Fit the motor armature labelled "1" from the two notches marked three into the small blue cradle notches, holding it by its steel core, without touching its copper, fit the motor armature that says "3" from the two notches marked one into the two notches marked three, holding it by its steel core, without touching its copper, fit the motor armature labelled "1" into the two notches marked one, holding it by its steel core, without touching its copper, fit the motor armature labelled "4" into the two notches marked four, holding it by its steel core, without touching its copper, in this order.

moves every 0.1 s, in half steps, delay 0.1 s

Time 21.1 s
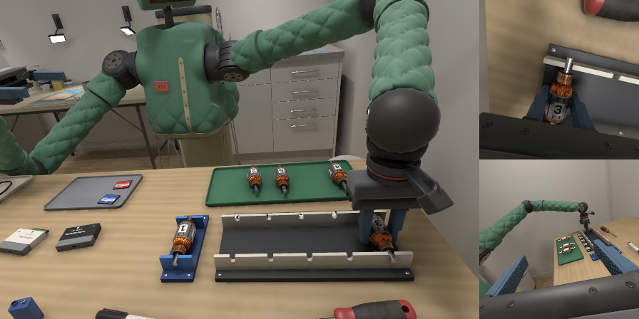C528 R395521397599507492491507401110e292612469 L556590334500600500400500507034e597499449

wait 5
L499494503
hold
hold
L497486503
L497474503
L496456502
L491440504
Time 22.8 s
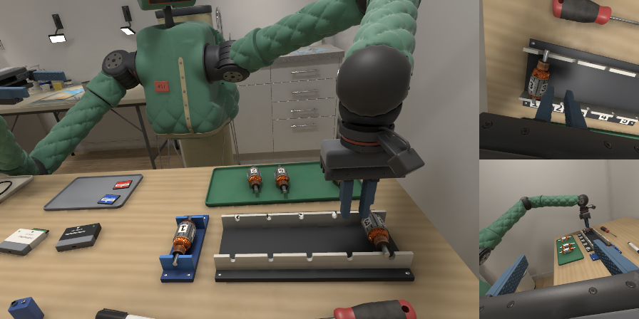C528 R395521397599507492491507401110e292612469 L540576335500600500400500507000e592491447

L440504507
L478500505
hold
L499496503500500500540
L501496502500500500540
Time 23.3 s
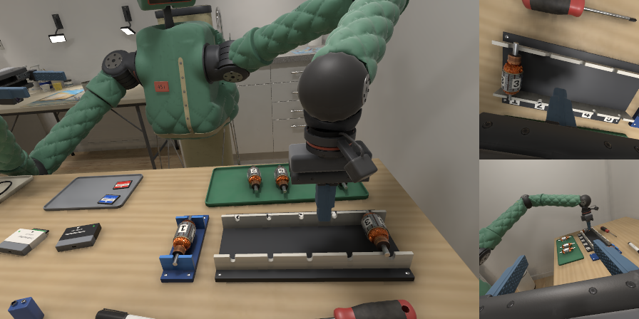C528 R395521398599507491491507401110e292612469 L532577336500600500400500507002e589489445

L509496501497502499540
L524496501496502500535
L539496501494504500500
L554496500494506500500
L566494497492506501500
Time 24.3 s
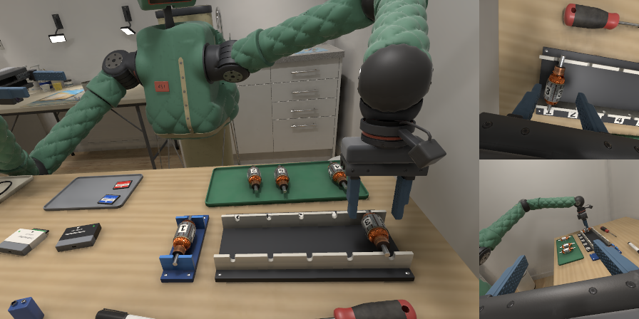C528 R395521397599507491491507401110e292612469 L554577334498599490401499514058e601496456

L503496503499500498500
hold
hold
L499498503
L499504503
L499512503498502501500
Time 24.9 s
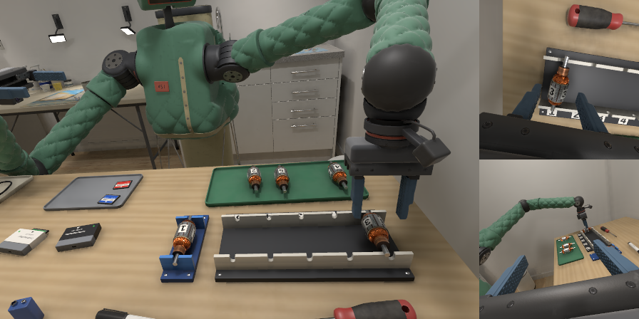C528 R395521397599507492491507401110e292612469 L554577334499599489401500514058e601496456

L498524501
L498534501
L499536503
L499528503
L499518503
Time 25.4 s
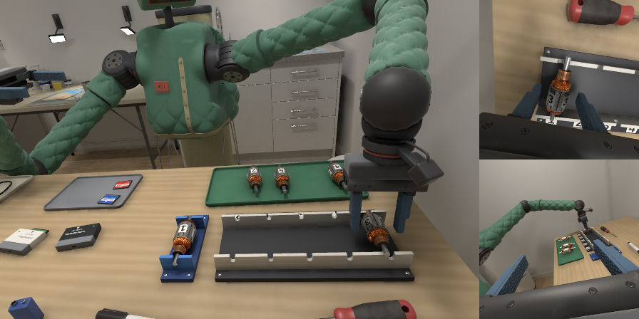C528 R395521397599507492491507401110e292612469 L554586334498599489401500515058e601498455

L499512503
hold
L499498503
L499496503500502500460
L499496503500502500460
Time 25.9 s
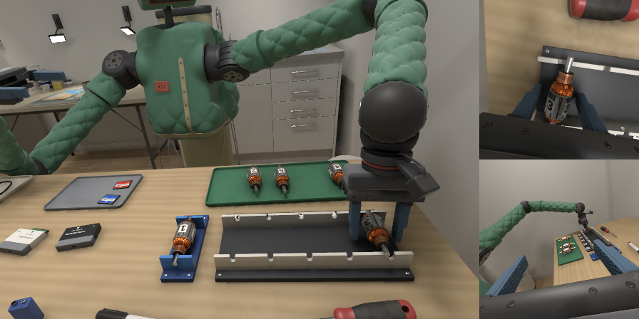C528 R395521397599507492491507401110e292612469 L554589334498599489401500515058e601499454

L499494503500500500460
L499494503500500500460
L499494503500500500466
hold
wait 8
L499484503
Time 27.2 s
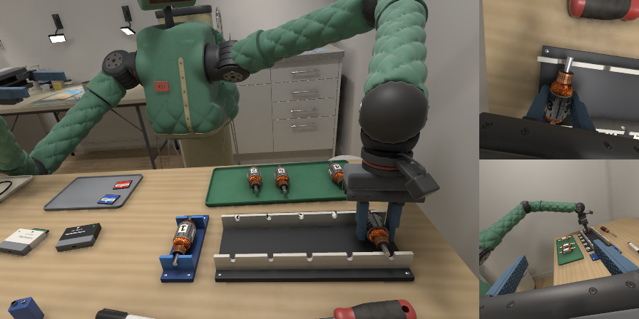C528 R395521397599507492491507401110e292612469 L554589334498599489401500515034e601499454

L497474503e494502490
L494456502
L489444505
L470440506502496499500
L447444507506494498500
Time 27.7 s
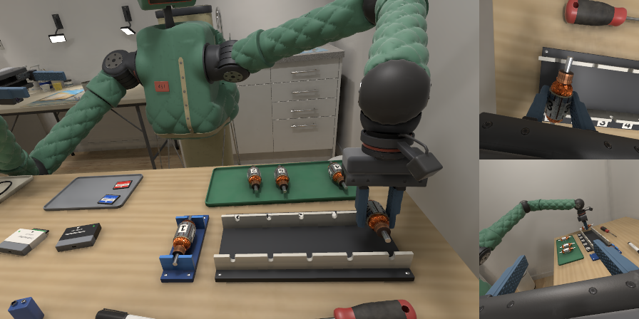C528 R395521398599507492491507401110e292612469 L551579335498599490401500514034e600496455

L423464508510494498500
L407484510510492498500
L409506509510492498500
L415516509508492499500
L440530507506494500500
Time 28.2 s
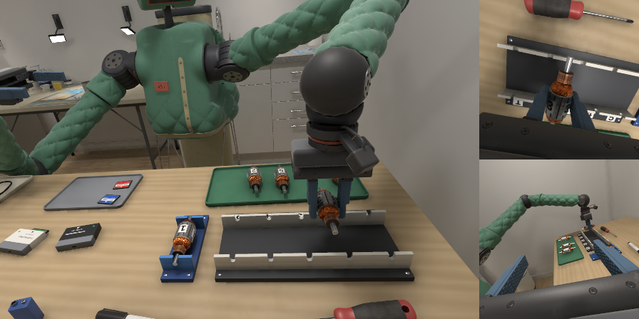C528 R395521397599507492491507401110e292612469 L529577336500600498400501507034e588488445

L465540505
L486534503
L495518504500500500500e489520479
L497504503e491516482
Le490508485
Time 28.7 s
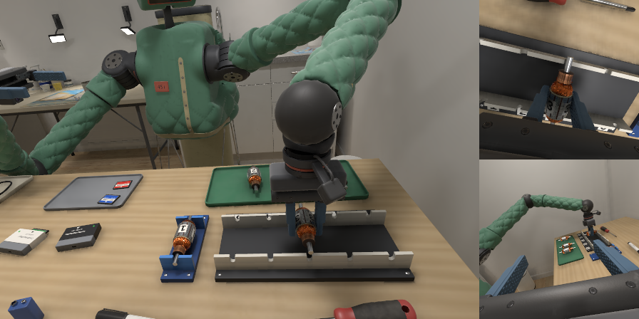C528 R395521397599507491491507401110e292612469 L525585336500600500400500506034e586490441

hold
hold
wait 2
L501496502
hold
L502496504
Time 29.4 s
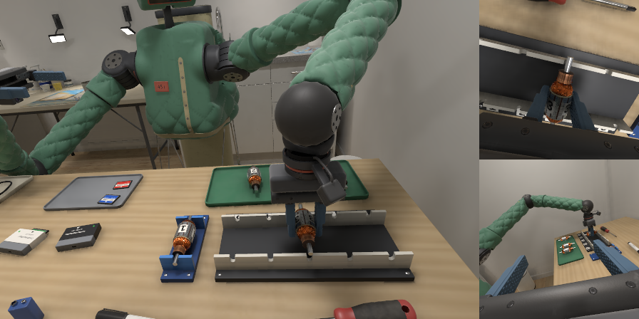C528 R395521397599507492491507401110e292612469 L525586336500600500400500506034e586490441

hold
hold
hold
L498498501
L496504502503500501500
L496510502
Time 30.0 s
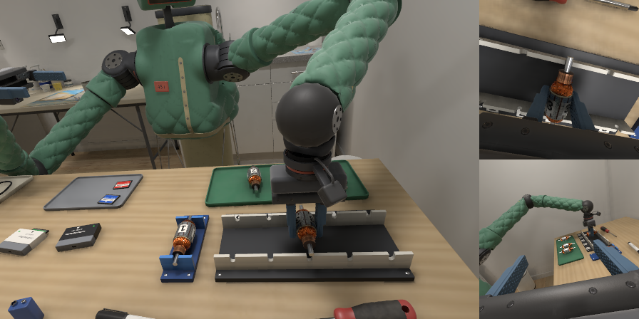C528 R395521397599507492491507401110e292612469 L525587336500600501400500506034e586491440

L499512503
L499508503
L499504503
hold
L499496503
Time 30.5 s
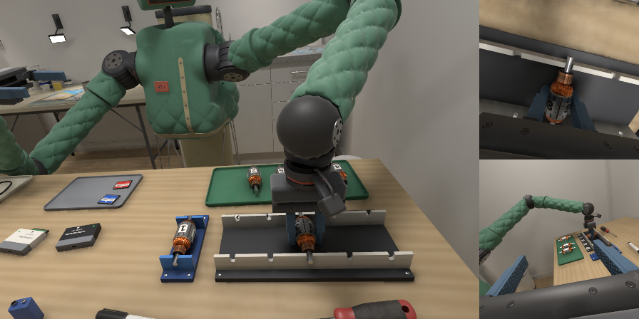C528 R395521397599507492491507401110e292612469 L525590336500600501400500506034e586492439

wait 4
L497494503
hold
hold
L496494502500500500518
hold
hold
hold
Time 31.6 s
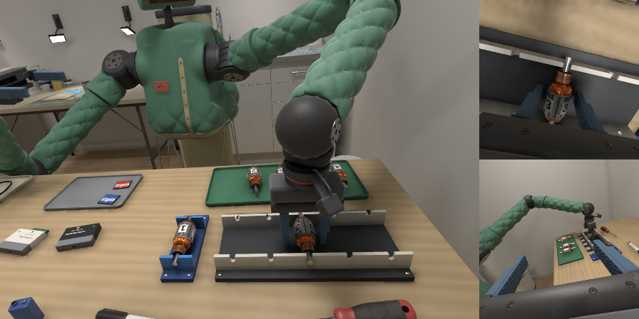C528 R395521397599507492491507401110e292612469 L524590336500600501400500506052e585492439

hold
L501488502
L500476504
L499458503
L494442502
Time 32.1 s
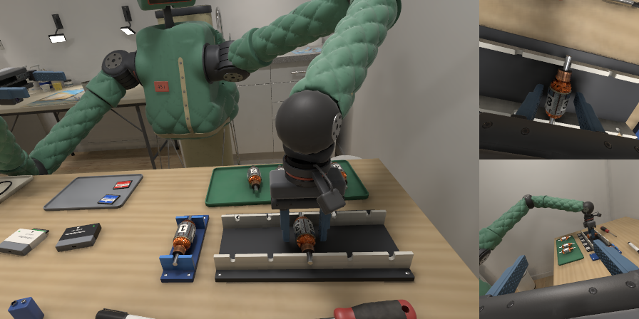C528 R395521397599507492491507401110e292612469 L524586336500600501400500506052e586490440

L480436504
L459442506
L433458506
L413476509499500498503
L402490509
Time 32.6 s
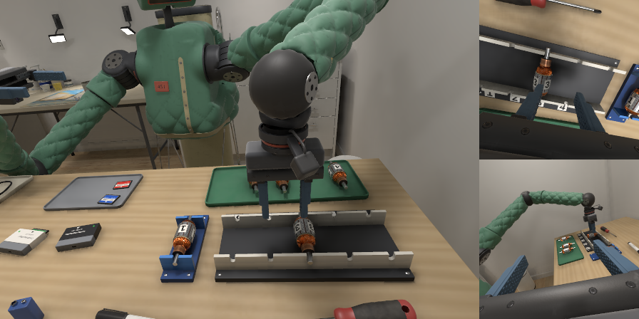C528 R395521397599507492491507401110e292612469 L511574337500600501400500506052e579483438

L401498510498502501504
L401500510e443498454
L401498510
L402500509
L405502511
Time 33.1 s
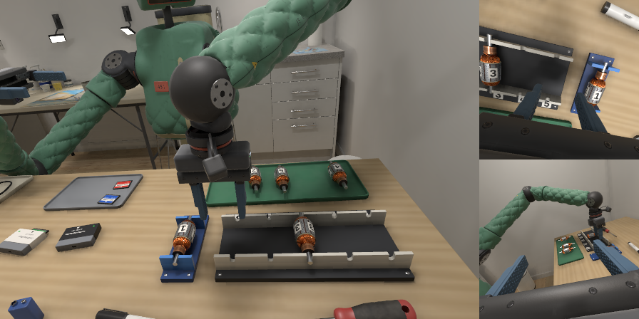C528 R395521397599507492491507401110e292612469 L484575339500600500400500507056e565478429

L419506509
L438510508498500501503
L459512506
L482512503
L494506502
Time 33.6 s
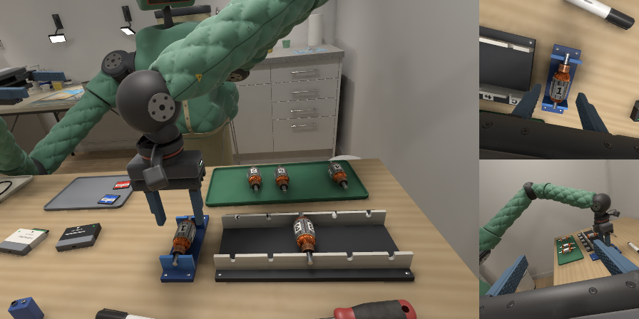C528 R394521397599507492491507401110e292612469 L469578340500600500400500507059e555477423

hold
hold
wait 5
L503498501
hold
hold
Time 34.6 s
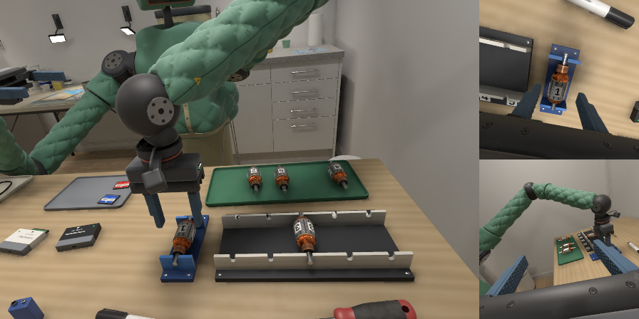C528 R395521397599507492491507401110e292612469 L470579340500600500400500507059e555477423

L501496502
hold
L501498502
L501504502
L501512502
L499526503502500499500
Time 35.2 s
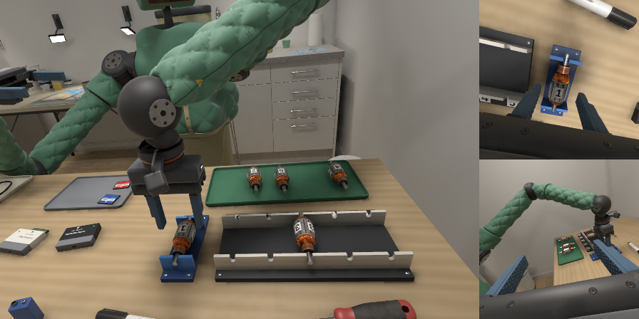C528 R395521397599507492491507401110e292612469 L470580340500600500400500507059e555478423

L501536502
L501534502
L501528502
L499520503
L499514503
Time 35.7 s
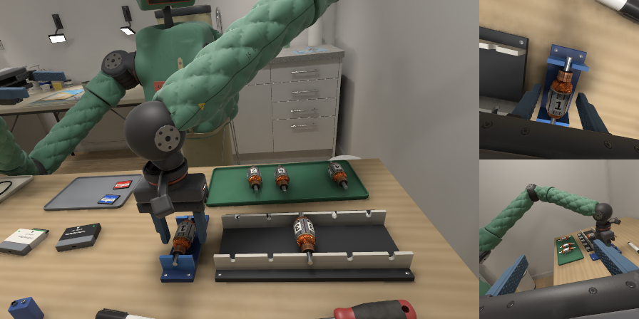C528 R395521397599507492491507401110e292612469 L470589340500600501400500507059e554481420

hold
hold
L501496502500500500460
L501498502500500500460
L501498502500500500460
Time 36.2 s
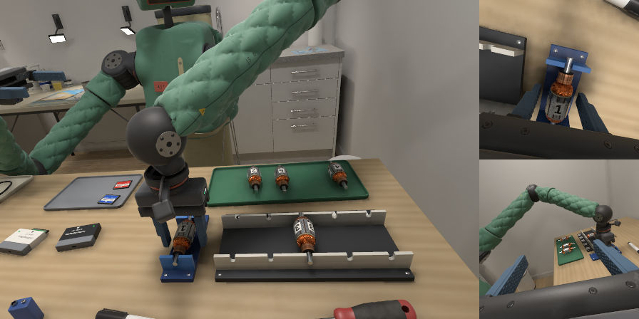C528 R395521397599507492491507401110e292612469 L470590340500600501400500507040e554482420

L499496503500500500460
L501496502
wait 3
L501486502
L501472502
L505450502
L516436502
